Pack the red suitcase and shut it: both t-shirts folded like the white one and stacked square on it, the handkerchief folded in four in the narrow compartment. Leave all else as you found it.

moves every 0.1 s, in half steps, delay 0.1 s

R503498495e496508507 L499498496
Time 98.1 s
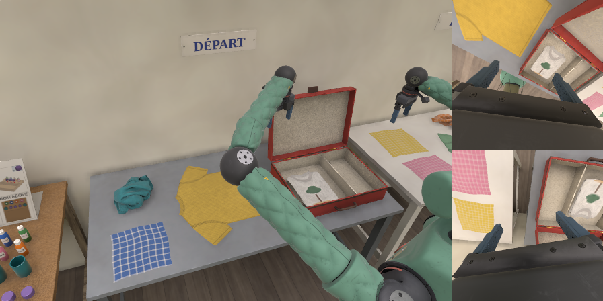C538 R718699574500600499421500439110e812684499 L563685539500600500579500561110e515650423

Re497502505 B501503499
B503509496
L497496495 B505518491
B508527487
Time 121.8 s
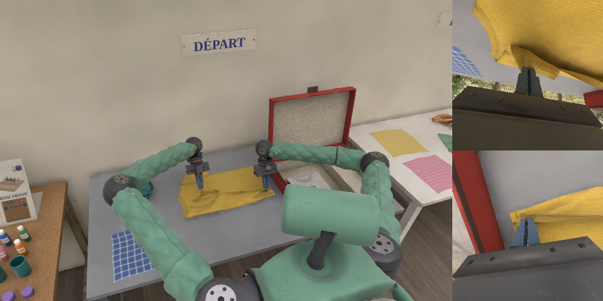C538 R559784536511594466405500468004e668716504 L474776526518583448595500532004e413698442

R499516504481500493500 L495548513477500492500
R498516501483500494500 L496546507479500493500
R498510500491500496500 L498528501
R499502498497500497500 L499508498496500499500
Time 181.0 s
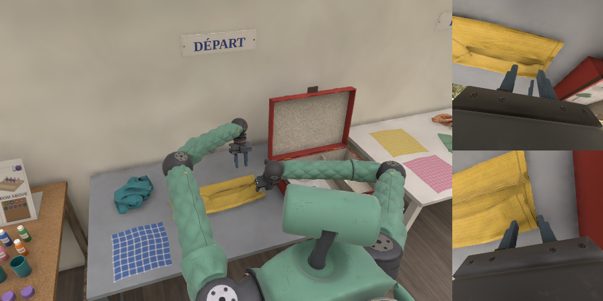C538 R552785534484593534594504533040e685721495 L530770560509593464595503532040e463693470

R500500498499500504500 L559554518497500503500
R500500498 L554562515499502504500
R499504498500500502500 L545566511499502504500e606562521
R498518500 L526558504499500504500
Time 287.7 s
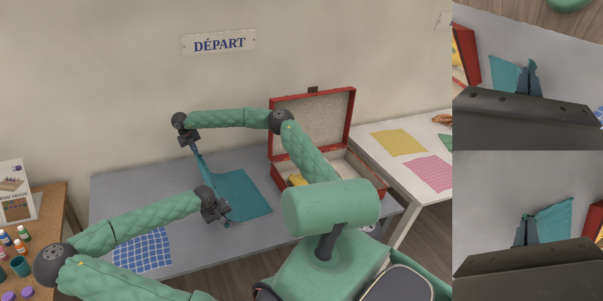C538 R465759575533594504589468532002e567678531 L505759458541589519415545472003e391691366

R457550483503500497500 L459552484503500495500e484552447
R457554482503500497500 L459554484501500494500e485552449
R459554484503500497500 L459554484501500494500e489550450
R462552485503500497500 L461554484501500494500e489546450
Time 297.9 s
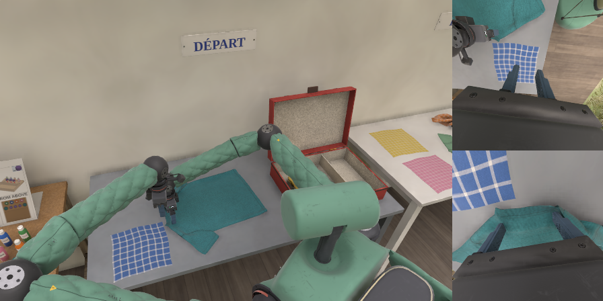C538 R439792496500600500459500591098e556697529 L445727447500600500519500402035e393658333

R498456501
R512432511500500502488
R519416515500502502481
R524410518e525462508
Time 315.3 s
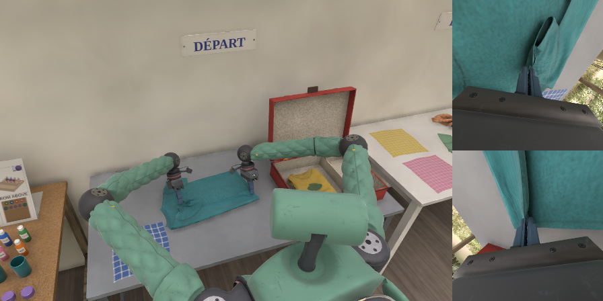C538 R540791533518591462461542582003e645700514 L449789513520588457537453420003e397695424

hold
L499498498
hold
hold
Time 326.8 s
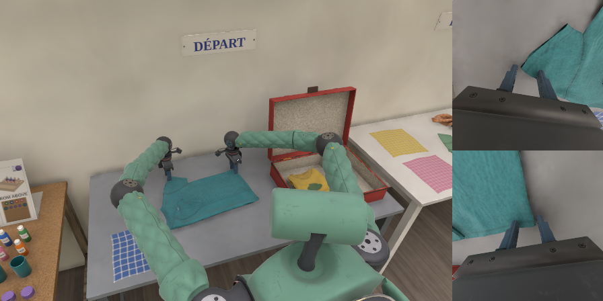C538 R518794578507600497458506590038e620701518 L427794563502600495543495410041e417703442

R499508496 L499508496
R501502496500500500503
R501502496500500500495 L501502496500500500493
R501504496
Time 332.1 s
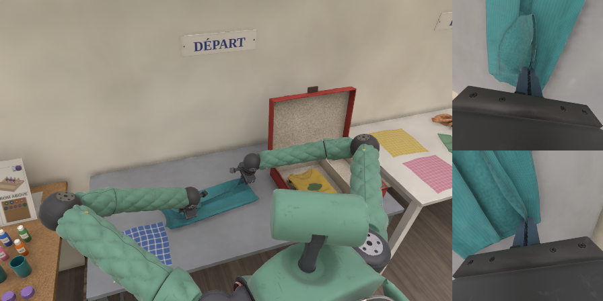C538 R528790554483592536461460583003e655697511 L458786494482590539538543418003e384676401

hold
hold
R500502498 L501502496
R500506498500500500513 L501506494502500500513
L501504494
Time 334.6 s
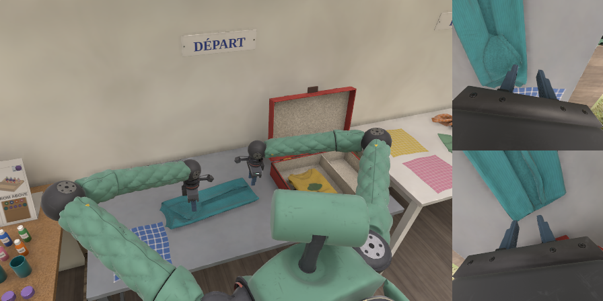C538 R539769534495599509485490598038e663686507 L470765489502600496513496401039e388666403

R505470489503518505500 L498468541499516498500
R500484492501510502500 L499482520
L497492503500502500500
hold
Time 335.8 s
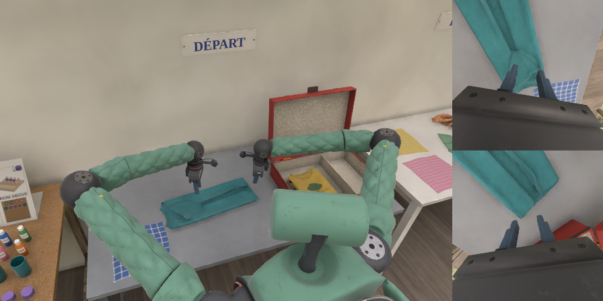C538 R543763530490598516515486598038e672685502 L475757509505599489485490402039e398668418

R516496485505530514500 L543498568492532492500
R512496486505530514500 L544496564494532492500
R511496488505530514500 L545498560492532492500
R510496492503530513500e514508493 L548496559492532492500e573536573
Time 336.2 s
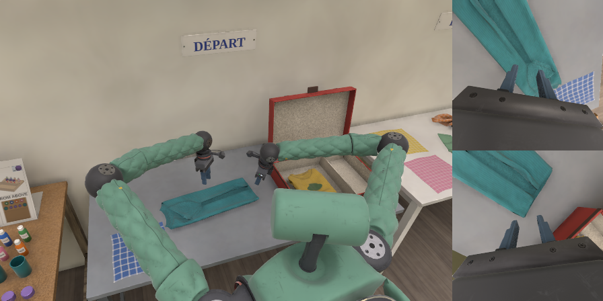C538 R546763528484596522538485591038e678687499 L485757524507598480461485409039e410674432

R508498492504528511500 L551498555494532492500e576532570
R504496493504528511500 L554500556496532493500e580536569
R501496494503530513500 L558504557496530491500e583546567
R499500498501530513500 L559508555496530489500e586546564
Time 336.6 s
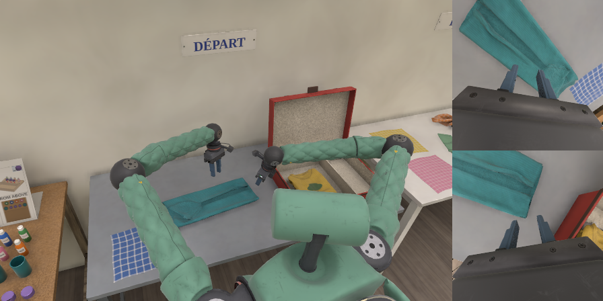C538 R548763527481594527556488582038e681688497 L495758535508596474442483420039e421678442

R497504497497530512500 L561514554496530489500e590550561
R493508496495530511500 L563518554496532489500e601552561
R492514498493530511500 L564522550496532489500
R492520498495530511500 L563526544496530489500
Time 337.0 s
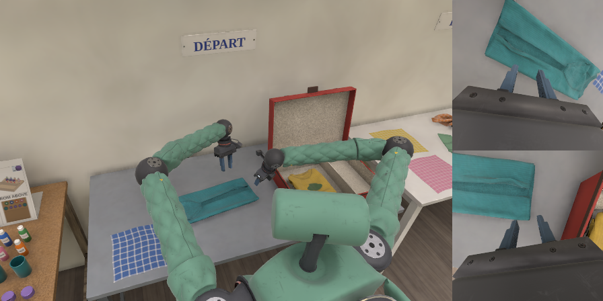C538 R547765527479593529576496565038e681691497 L510762549509594468422487439039e443688457

R490522498495530511500 L559530537496530489500
R490526498495530511500 L555534530498528489500e601554541
R487532501495528511500 L550542522498526489500
R487550501496518507500 L538556513499516494500
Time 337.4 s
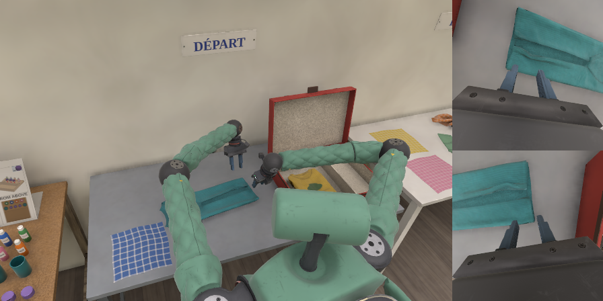C538 R545771528478593530587504549038e680694498 L522769556510593464411492455039e457696462

R487564503499508504500e478530515 L529570507
R489560504 L520564503
R491544502 L515546497
R496522499 L505524495
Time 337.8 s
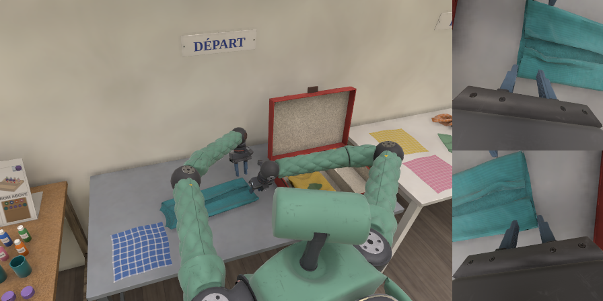C538 R543783529478593531590507544038e676699501 L528783558510592463409493459039e466705465

hold
hold
R499496498
hold
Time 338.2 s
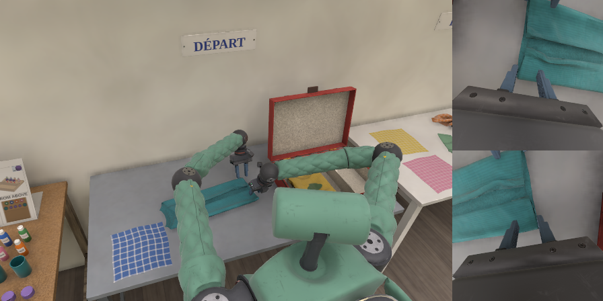C538 R543785529478592531590507544038e676700501 L528785557510592463409493459039e467707465

R498498500
R496498499
hold
hold
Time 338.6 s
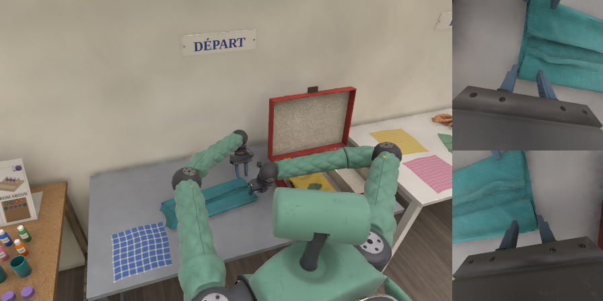C538 R542785529478592531590507544038e675700502 L528785558510592463409493459039e467708465

hold
R500514500 L502516500
R500532502 L503536503e551534510
R500538500e486520507 L504540501
R500530498e486512507 L498526500
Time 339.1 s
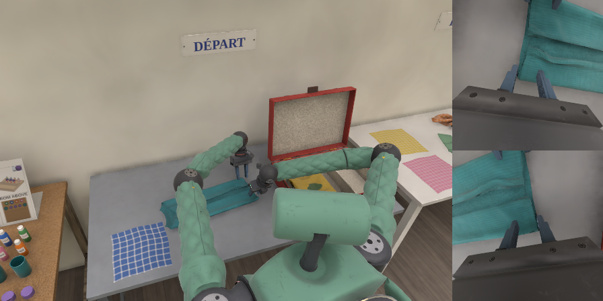C538 R542789530478592531590507544038e675702502 L529789558510592463409493459039e469710466

R500518498 L497518495
R499510496 L497510495
R499508498 L499504498
R500508498500500500492 L499504498500500500494
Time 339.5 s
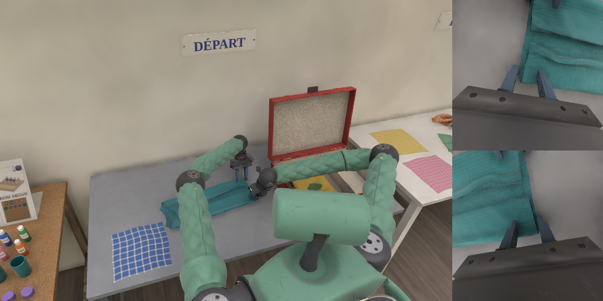C538 R542793530478592531590507544038e674703502 L529794558510592463409493459039e471712466

R499508498 L497504495
R495508497498502500490 L495504495500500500493
R493508494 L495504495
R493506494498500500492 L495504495500500498490
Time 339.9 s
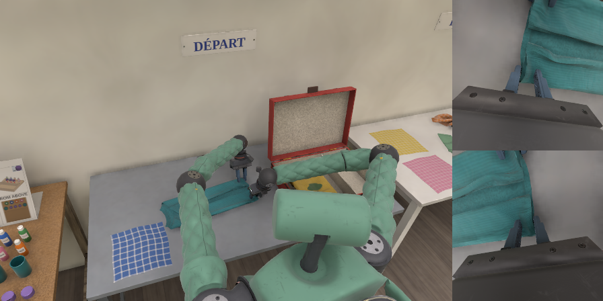C538 R542793530478592532590506543025e673704503 L528794558509592463409493459027e471712466

R493506494 L493504494500500498490
R493506494500500502494 L496506493502500500493
R493506494 L494504492
R493506494500500500494 L494504492500500500495
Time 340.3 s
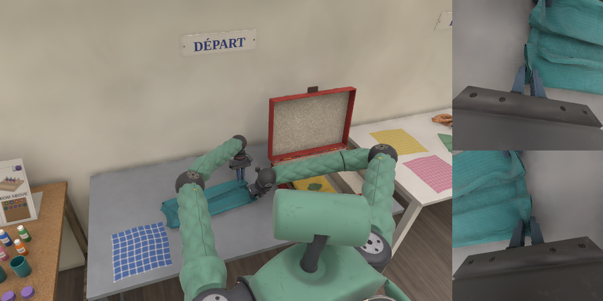C538 R541794529478592531590507543012e673704503 L527794558509592463409493459012e470712466

R493506494 L494506492
R493506494 L494506492
R493506494 L492506492
R493506494 L492504492
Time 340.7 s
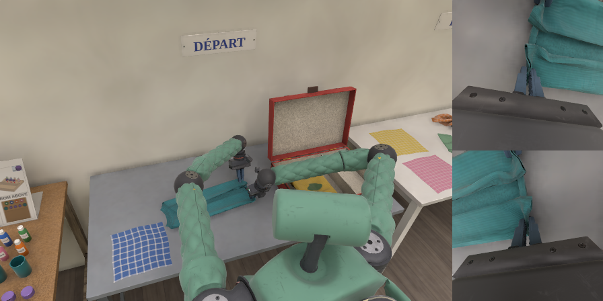C538 R540794529477592532590507543007e672704503 L527794558509592463409493459007e469712465

hold
hold
hold
hold
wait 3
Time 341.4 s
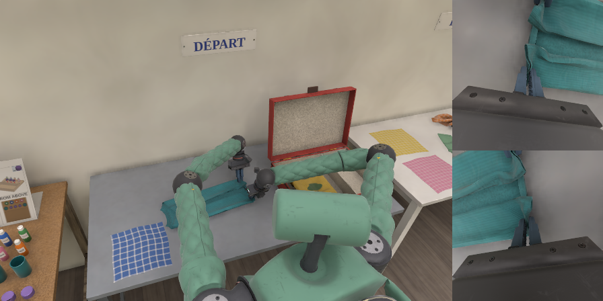C538 R539794528477592531590507543007e671704504 L526794557509592463409493459007e467712465

hold
R497480495501500496500 L495478495501500496500
R493456494501500494500 L491452494503498495500
R487442493501500494500e482474508 L486438490503498495500e484476496
R484440488501502494500e479470509 L484438488503500495500e488476497
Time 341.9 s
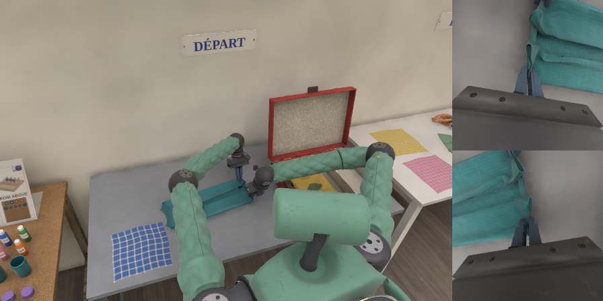C538 R538787528480593532590504544007e669701505 L524786557513593464409496458006e461707464

R481442485503502495500e472474512 L483444486503500495500e485484494
R475446486503502495500 L477446484501498494500e479490493
R469450484503502495500 L469450484501498494500e473490492
R465452483501502494500 L465452483503498495500e470490489
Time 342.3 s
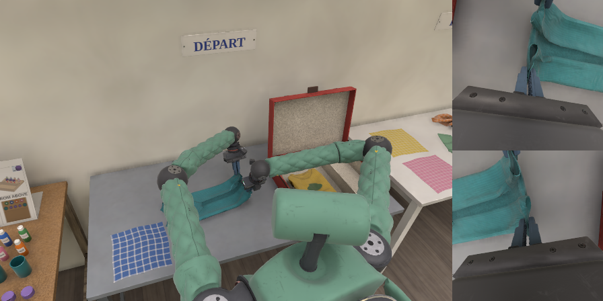C538 R533775525484593534591500542007e664694507 L519775554516593466410501457006e452701461

R460452480501500494500 L460450480503498495500e466486488
R457454475501500494500 L457454475501500494500
R455456475503502495500 L453456474501500494500
R451460474503502495500 L451458474501498494500
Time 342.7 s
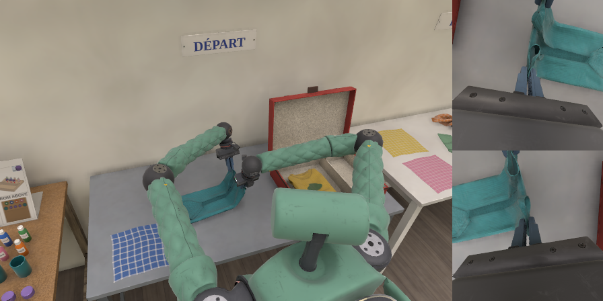C538 R525767522488593535591496542007e656690510 L512767550520593468410504457006e443697457

R445462472503502495500e427480520 L447462473501498494500e458494478
R443464472503502495500e424478519 L443466470503500495500e459492476
R440468469503500495500e418480517 L438468469503500495500e454498470
R438472467503500495500 L438470469501498494500e454506470
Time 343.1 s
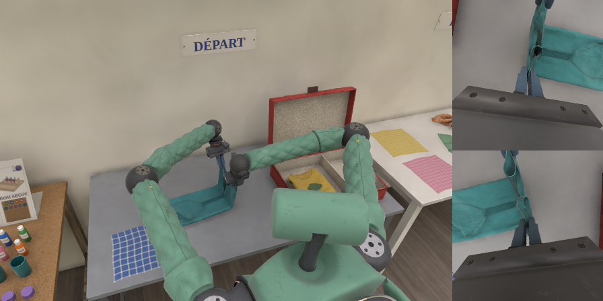C538 R514760517492592538591491541007e642684513 L500759545524593470410509456006e430693450

R436474466501502494500 L436474468501498494500e454504468
R436480468501502494500 L438480467503500495500e456504469
R434484468503500495500 L434484466503500495500e455508466
R434488466503500495500 L434488466501498494500e457516467
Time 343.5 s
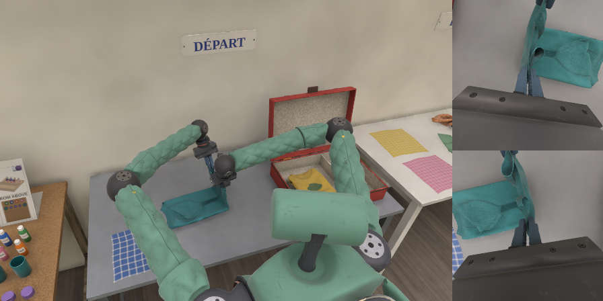C538 R500755510496592539591487540007e624680516 L486755538528592472411513456006e417690441

R432490465503502495500 L432490465501498494500e457516465
R432494465503502495500 L434496466501500494500e461518466
R434500466503500495500 L434500468503500495500e463518466
R434504466503500495500 L434504468503498495500e463516464
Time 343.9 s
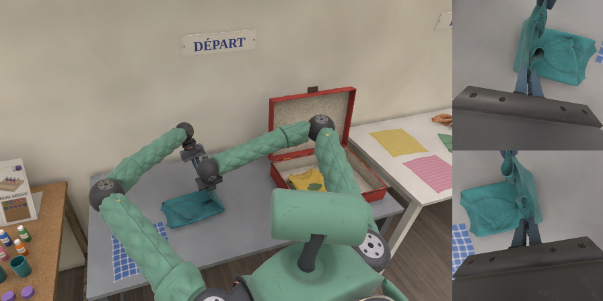C538 R485754503500591541591482539007e605677516 L472754532532591474412518455006e405691431

R438508467503502495500 L436506468501498494500
R440510469503502497500 L440510469501498494500
R443516472503500497500 L443516470
R445520472503500495500 L445518470503500497500e475526474
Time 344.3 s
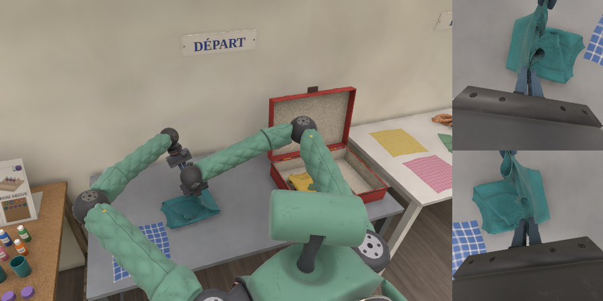C538 R470757496504590543590478538007e583678514 L456757524536590476414522454006e393695418

R449522473503502495500 L449522473503500495500e479524476
R451524474503502497500 L451526474501498494500e480526473
R457532475501502496500 L457532475501498494500e484532480
R460530480503500495500 L460528480503498495500
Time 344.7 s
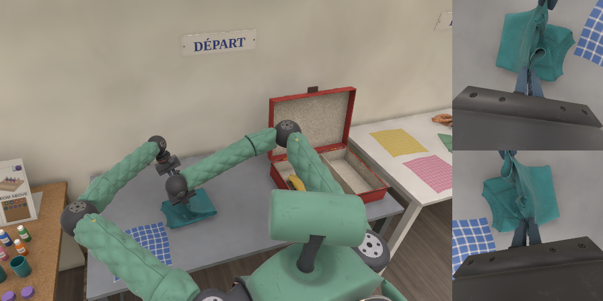C538 R460763491508589545589474536007e571681511 L446762519540589478415526454006e388697412

R463534481503500495500 L463534481503500495500
R465538481503502495500 L465540481503500497500
R471542483503502497500 L471540485503498497500
R477542486503500497500 L477540486501498494500e499532498
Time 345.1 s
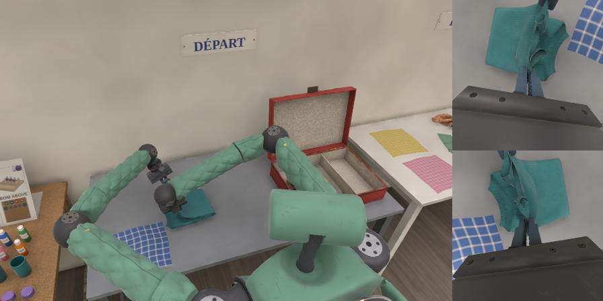C538 R451771487512588546589469535007e558685508 L438771516543588480416530454006e383703405

R482544490503500495500 L482544490501500494500e502532500
R488544491503502495500 L485546492503498495500e502536500
R491546494503502497500 L492548492503498495500
R495544495501500496500 L495544495
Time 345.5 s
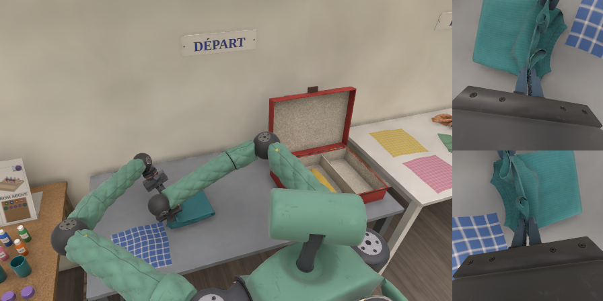C538 R447781485516586548588465533007e550691505 L433781514547586482418535454005e382708402

R499526498 L500524498502500499500
hold
R505496497502500500500 L504496499
hold
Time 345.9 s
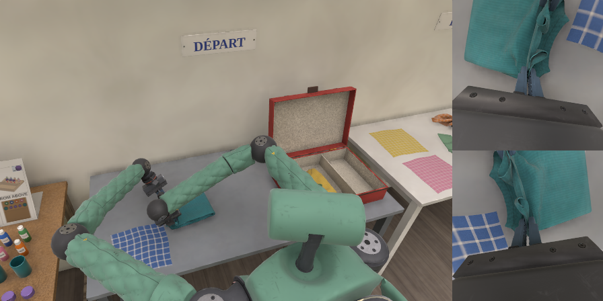C538 R446786485517586548587464533007e547695503 L433786513549586483419537454005e381712401

hold
hold
hold
R504496501
R506496501 L504496501
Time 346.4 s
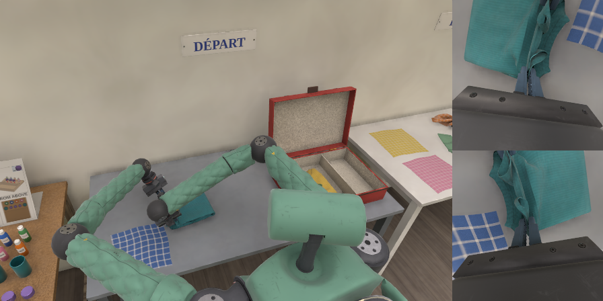C538 R446786485517586549587464533007e547695503 L433786513548586483419537454005e381712401

hold
hold
hold
R499502496 L499502498
R495506495500500500513 L497506497500500500515
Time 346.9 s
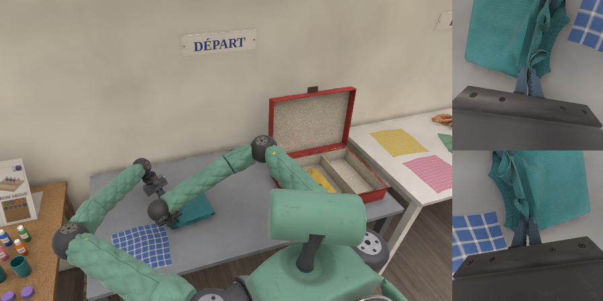C538 R447786485517586549587464533007e547695503 L433786514548586483419537454005e381713401

R497504495 L497504497
R500500498
hold
hold
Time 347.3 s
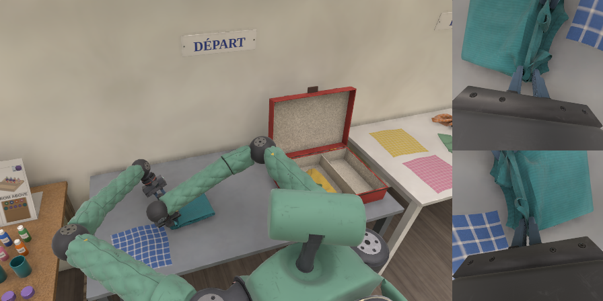C538 R446788485517586549587464533007e546695503 L432787513549586483419537454020e381713401

hold
hold
hold
hold
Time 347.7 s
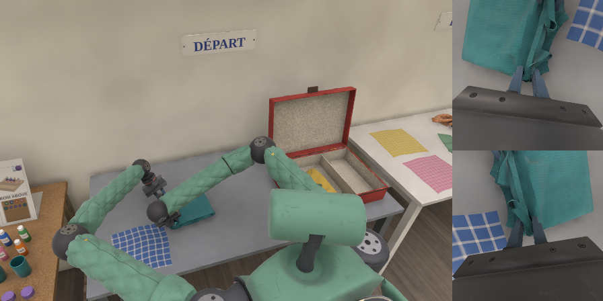C538 R446788485517586549587464533020e546695503 L432787513549586483419537454020e381713401

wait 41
R500496498500500500503
R495500495497500505500 L497500495497500505500
R488502491493498511500 L488502491495502511500
R482504490492496517497 L480504489492504517500e513488524
R475504486491496519500e505522503 L477502486491504519500
